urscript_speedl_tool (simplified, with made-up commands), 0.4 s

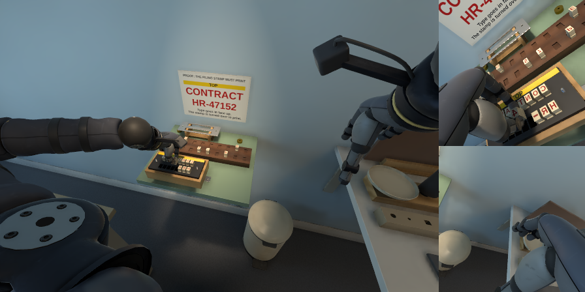R 227 224 217, 0 100 0, 52 0 85, 96, tips 15 -12 123, 21 106 124, 4 106 125, -13 107 122, -28 104 102. L -157 455 420, 0 100 0, -23 0 -97, 3, tips 15 -33 124, 16 -59 126, 7 -44 67, -10 -41 59, -21 -41 53. Camera 1352, 0 69 73, 100 0 0

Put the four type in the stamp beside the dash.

right: speedl(in_tool([0.000, 0.000, 0.000, 0.00, 0.00, 0.00]), a=5)
right: rq_move(0)
right: set_thumb([0.000, 0.000, 0.000])
right: set_index([0.000, 0.000, 0.000])
right: set_middle([0.000, 0.000, 0.000])
right: set_ring([0.000, 0.000, 0.000])
right: set_little([0.000, 0.000, 0.000])
left: speedl(in_tool([0.004, 0.023, 0.043, -0.01, 0.00, -0.01]), a=5)
left: rq_move(255)
left: set_thumb([0.000, 0.000, 0.000])
left: set_index([0.000, 0.000, 0.000])
left: set_middle([0.000, 0.000, 0.000])
left: set_ring([0.000, 0.000, 0.000])
left: set_little([0.000, 0.000, 0.000])
